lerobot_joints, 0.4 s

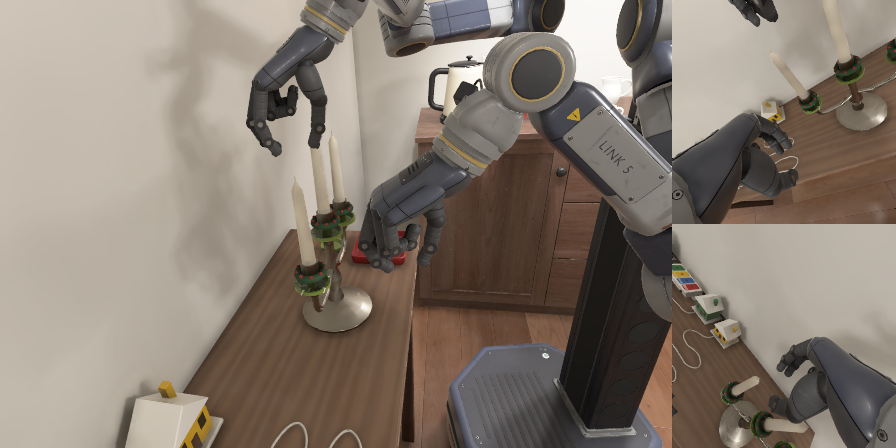R joints -28 93 -66 44 43 -89 56, 547 218 1140, 0 0 -100, 99 14 0, 35, tips 15 22 124, 24 72 125, 7 72 125, -10 40 66, -22 39 59. L joints 76 39 -56 122 42 -98 6, 418 323 1012, 0 0 -100, -100 3 0, 29, tips 15 -25 124, 24 -69 125, 6 -68 125, -10 -40 66, -21 -39 60. Torso joints 618. Base. Camera 465 731 1288, 7 -88 -48, -99 -2 -11
{"right_j1.pos": -27.8, "right_j2.pos": 93.4, "right_j3.pos": -66.4, "right_j4.pos": 43.5, "right_j5.pos": 42.9, "right_j6.pos": -89.1, "right_j7.pos": 56.5, "right_grip.pos": 37, "right_thumb_x.pos": 15.0, "right_thumb_y.pos": 21.8, "right_thumb_z.pos": 124.3, "right_index_x.pos": 23.6, "right_index_y.pos": 71.9, "right_index_z.pos": 125.4, "right_middle_x.pos": 6.5, "right_middle_y.pos": 72.1, "right_middle_z.pos": 125.3, "right_ring_x.pos": -10.0, "right_ring_y.pos": 40.0, "right_ring_z.pos": 66.5, "right_little_x.pos": -21.8, "right_little_y.pos": 38.7, "right_little_z.pos": 59.2, "left_j1.pos": 76.4, "left_j2.pos": 39.0, "left_j3.pos": -55.7, "left_j4.pos": 121.7, "left_j5.pos": 42.5, "left_j6.pos": -98.4, "left_j7.pos": 5.7, "left_grip.pos": 30, "left_thumb_x.pos": 15.0, "left_thumb_y.pos": -25.1, "left_thumb_z.pos": 124.3, "left_index_x.pos": 23.6, "left_index_y.pos": -68.9, "left_index_z.pos": 125.2, "left_middle_x.pos": 5.8, "left_middle_y.pos": -68.4, "left_middle_z.pos": 125.3, "left_ring_x.pos": -9.8, "left_ring_y.pos": -40.3, "left_ring_z.pos": 66.2, "left_little_x.pos": -21.5, "left_little_y.pos": -38.8, "left_little_z.pos": 59.8, "t1.pos": 618.1, "forward.pos": 0.0, "left.pos": 0.0, "turn_left.pos": 0.0}

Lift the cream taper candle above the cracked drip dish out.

{"right_j1.pos": -32.7, "right_j2.pos": 93.0, "right_j3.pos": -66.8, "right_j4.pos": 35.4, "right_j5.pos": 41.3, "right_j6.pos": -84.6, "right_j7.pos": 55.5, "right_grip.pos": 37, "right_thumb_x.pos": 15.1, "right_thumb_y.pos": 21.1, "right_thumb_z.pos": 124.4, "right_index_x.pos": 23.8, "right_index_y.pos": 71.6, "right_index_z.pos": 125.4, "right_middle_x.pos": 6.5, "right_middle_y.pos": 72.3, "right_middle_z.pos": 125.4, "right_ring_x.pos": -10.8, "right_ring_y.pos": 40.1, "right_ring_z.pos": 66.1, "right_little_x.pos": -21.0, "right_little_y.pos": 38.7, "right_little_z.pos": 59.1, "left_j1.pos": 76.3, "left_j2.pos": 39.1, "left_j3.pos": -55.7, "left_j4.pos": 121.7, "left_j5.pos": 42.4, "left_j6.pos": -98.4, "left_j7.pos": 5.8, "left_grip.pos": 30, "left_thumb_x.pos": 15.1, "left_thumb_y.pos": -24.5, "left_thumb_z.pos": 124.4, "left_index_x.pos": 23.7, "left_index_y.pos": -68.7, "left_index_z.pos": 125.3, "left_middle_x.pos": 5.8, "left_middle_y.pos": -68.6, "left_middle_z.pos": 125.4, "left_ring_x.pos": -9.8, "left_ring_y.pos": -40.4, "left_ring_z.pos": 66.5, "left_little_x.pos": -21.0, "left_little_y.pos": -38.7, "left_little_z.pos": 59.1, "t1.pos": 618.1, "forward.pos": -0.1, "left.pos": 0.1, "turn_left.pos": 0.0}
